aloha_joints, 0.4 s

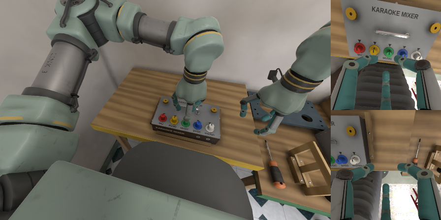R joints 122 48 -108 126 -100 100 -18, 380 -213 163, 0 0 -100, -49 -87 0, 60, tips 0 -38 147, 33 19 147, -33 19 147. L joints 108 16 -94 115 -105 102 14, 379 13 141, -1 1 -100, 62 -78 -1, 42, tips 0 29 147, 25 -15 146, -25 -14 147. Torso joints 265. Base. Camera 98 17 493, 59 16 -79, 25 -97 0
[1.885, 0.287, -1.635, 2.009, -1.833, 1.777, 0.247, 0.29, 0.000, 0.029, 0.147, 0.025, -0.015, 0.146, -0.025, -0.014, 0.147, 2.135, 0.838, -1.889, 2.202, -1.747, 1.746, -0.315, 0.42, 0.000, -0.038, 0.147, 0.033, 0.019, 0.147, -0.033, 0.019, 0.147, 0.265, 0.000, 0.000, 0.000]

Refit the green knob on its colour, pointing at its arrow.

[1.966, 0.580, -1.656, 2.179, -1.800, 1.815, 0.027, 0.41, 0.000, 0.037, 0.146, 0.033, -0.019, 0.146, -0.033, -0.019, 0.146, 2.135, 0.839, -1.890, 2.201, -1.747, 1.746, -0.316, 0.42, 0.000, -0.037, 0.147, 0.032, 0.019, 0.147, -0.032, 0.018, 0.146, 0.265, 0.000, 0.000, 0.000]
